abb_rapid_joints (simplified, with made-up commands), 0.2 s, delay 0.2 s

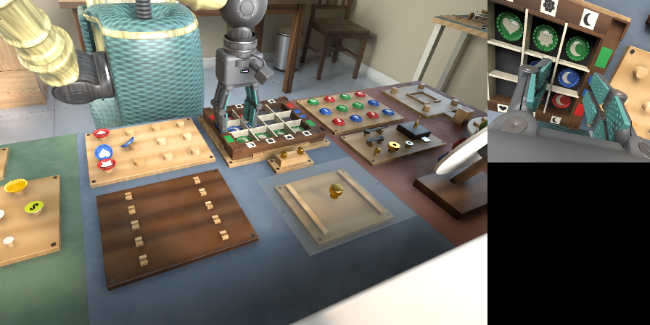R joints 145 17 66 114 -41 -71 76, 506 98 41, 0 0 -100, 0 -100 0, 58. Torso joints 205. Camera 1049 -156 381, -70 37 -61, 41 91 7
MoveAbsJ [145.5,17.4,65.8,113.8,-40.7,-71.0,75.6], v10, fine, tool0;
g_MoveTo 58.0;
Set_torso [204.9];

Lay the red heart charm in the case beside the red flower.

MoveAbsJ [146.5,19.0,66.1,114.0,-40.0,-72.5,74.9], v100, fine, tool0;
